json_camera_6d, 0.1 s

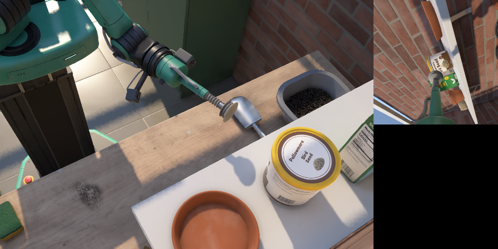R 83 -23 713, 75 56 -36, 20 33 92, 40. Camera 1112, 6 -53 -85
{"arm": {"position": [0.083, -0.023, 0.713], "rotation": [-0.636, 0.760, -0.133, 0.200, 0.330, 0.923], "gripper": 0.040}}

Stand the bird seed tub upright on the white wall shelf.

{"arm": {"position": [0.064, -0.040, 0.718], "rotation": [-0.638, 0.758, -0.133, 0.198, 0.329, 0.923], "gripper": 0.040}}
